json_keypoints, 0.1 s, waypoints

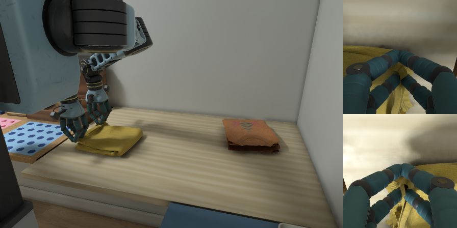R 464 68 56, 0 -4 -100, 0 -100 4, 0, tips 19 -2 131, 19 6 133, -19 12 131, -19 -3 131. L 307 68 56, 0 -3 -100, 0 100 -3, 0, tips 19 4 130, 19 -5 133, -19 -6 133, -19 9 133. Base. Camera -357 -507 465, 88 28 -38, 30 -95 -2
{"right": {"points": [464.2, 72.1, 176.1, 464.2, 77.8, 55.8, 464.2, 57.8, 56.5], "thumb": [18.6, -2.3, 131.2], "index": [18.6, 6.4, 132.9], "middle": [-18.6, 12.0, 131.2], "ring": [-18.6, -3.4, 131.4]}, "left": {"points": [306.3, 72.0, 175.9, 306.9, 78.1, 55.6, 306.9, 58.1, 56.3], "thumb": [18.5, 3.6, 130.4], "index": [18.6, -5.1, 132.5], "middle": [-18.6, -6.1, 133.2], "ring": [-18.6, 9.0, 132.8]}, "base": [0.0, 0.0, 0.000]}

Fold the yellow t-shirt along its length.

{"right": {"points": [464.1, 82.0, 174.6, 464.3, 87.6, 54.3, 464.2, 66.7, 55.1], "thumb": [18.6, 27.7, 109.2], "index": [18.6, -37.4, 93.0], "middle": [-18.6, -30.4, 97.5], "ring": [-18.6, 36.3, 94.7]}, "left": {"points": [306.8, 82.7, 174.9, 307.2, 87.9, 54.6, 307.2, 67.9, 55.4], "thumb": [18.5, -24.5, 110.4], "index": [18.6, 38.9, 93.5], "middle": [-18.6, 39.8, 92.2], "ring": [-18.6, -37.1, 93.9]}, "base": [0.0, -0.5, 0.000]}
